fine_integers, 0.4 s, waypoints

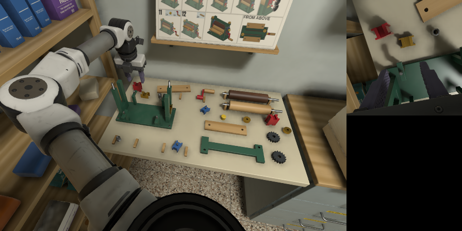R 811 284 138, 14 -1 -99, -2 -100 1, 50. Base. Head 10 50. Camera 246 14 604, 64 12 -76, 18 -98 0
81050,28446,13769,31257,-374,2168,5032,0,0,0,1827,8683

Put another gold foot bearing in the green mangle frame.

83089,28187,4840,31411,-408,63,5032,-16,6,1,1807,8681
